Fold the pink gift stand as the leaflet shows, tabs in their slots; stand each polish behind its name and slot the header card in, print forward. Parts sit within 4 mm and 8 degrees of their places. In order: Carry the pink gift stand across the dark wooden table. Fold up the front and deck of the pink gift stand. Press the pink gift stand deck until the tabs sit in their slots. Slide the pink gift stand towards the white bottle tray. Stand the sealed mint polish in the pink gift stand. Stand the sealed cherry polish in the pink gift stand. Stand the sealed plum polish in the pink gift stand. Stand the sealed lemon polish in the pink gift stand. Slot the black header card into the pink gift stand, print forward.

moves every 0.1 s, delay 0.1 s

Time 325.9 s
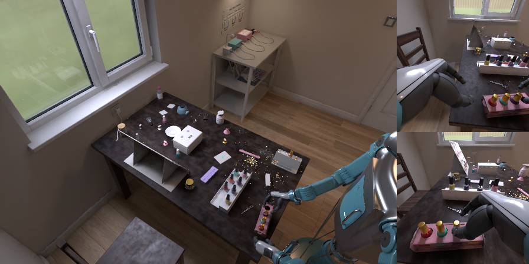C545 R597805405452576457434500575021t515522624i515572626m507544574e703776438 L576793358514574566598500479022t515479624i515427626m507457574e630738262

R517474532500503500500e515498522
R522487542500503500500e524496530
R524493547500503500500e528493533
R524495548500502500500e530491534
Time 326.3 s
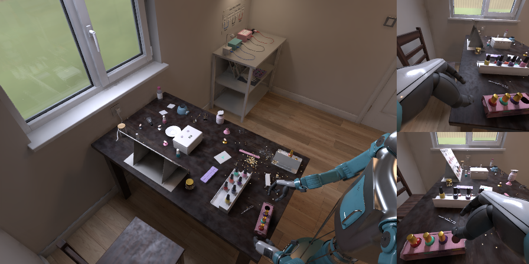C545 R604793418450576459437500578021t515522624i515572626m507544574e709775447 L576793358514574566598500479022t515479624i515427626m507457574e630738262

R524496547500502500500e530488534
R524495547500502500500e530484533
R524495548500502500500e531481532
R524495548500502500500e531477532
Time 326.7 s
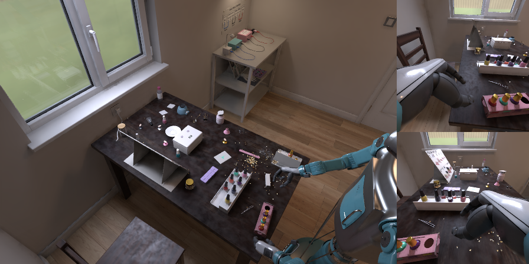C545 R615791438449576461440501580021t515522624i515572626m507544574e723770461 L576793358514574566598500479022t515479624i515427626m507457574e630738262

R523496547500503500500e530474531
R524496547500503500500
R526496546500503500500
R529497544500505500500
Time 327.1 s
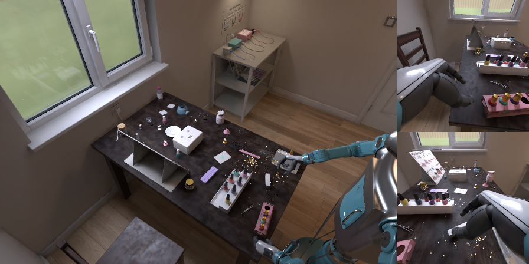C545 R625789459447576462443501582021t515522624i515572626m507544574e736759474 L576793358514574566598500479022t515479624i515427626m507457574e630738262

R532498541501507500500
R536500538501509500500e534470507
R539501534500512500500e535473500
R541501531500513500500
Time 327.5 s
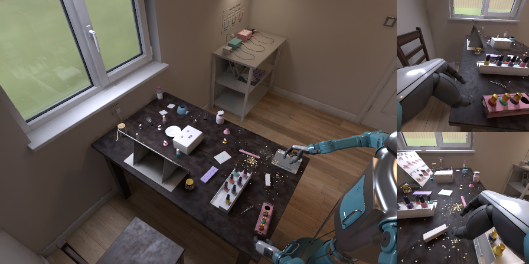C545 R639788477444576468451500587021t515522624i515572626m507544574e751745480 L576793358514574566598500479022t515479624i515427626m507457574e630738262

R543502530500514500500
R543505528500515499500
R541511523501515499500
R535520516501515500500
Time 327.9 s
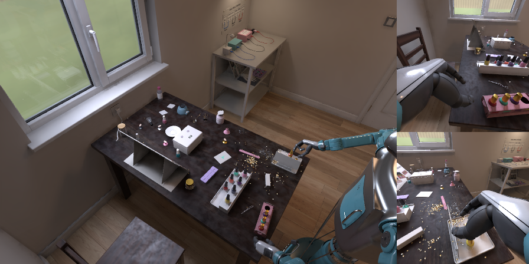C545 R657789490438576479469501595021t515522624i515572626m507544574e766737474 L576793358514574566598500479022t515479624i515427626m507457574e630738262

R523530507500514500500e509525464
R508535500500510500500e496530471
R493534497e487530481
R487529497e483525489
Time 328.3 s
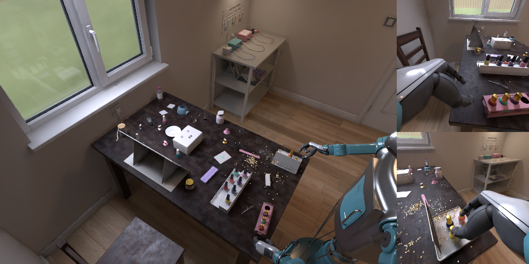C545 R667800494436576491487501599021t515522624i515572626m507544574e770746460 L576793358514574566598500479022t515479624i515427626m507457574e630738262

R488523498e485519494
R492516499e490512496
R496507499
hold
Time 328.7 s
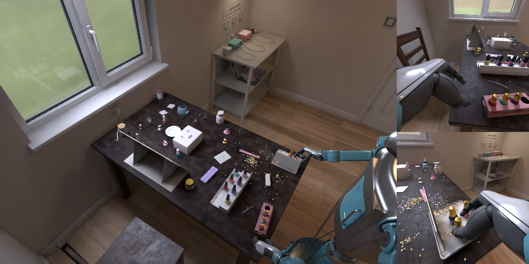C545 R662811494436576492488500599021t515522624i515572626m507544574e764755457 L576793358514574566598500479022t515479624i515427626m507457574e630738262

hold
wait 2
R501500501
hold
hold
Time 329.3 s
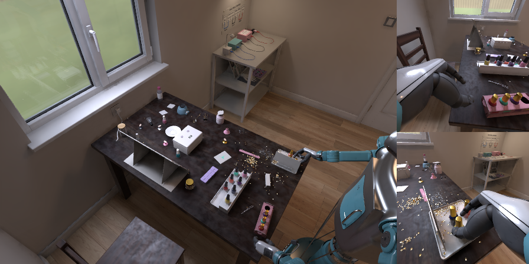C545 R662811494436576492488500599021t515522624i515572626m507544574e764755457 L576793358514574566598500479022t515479624i515427626m507457574e630738262

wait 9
Rt500502500i500496500
Rt500505500i500494500
Ri500494500
Rt500504500i500493499
Rt500504500i500494499
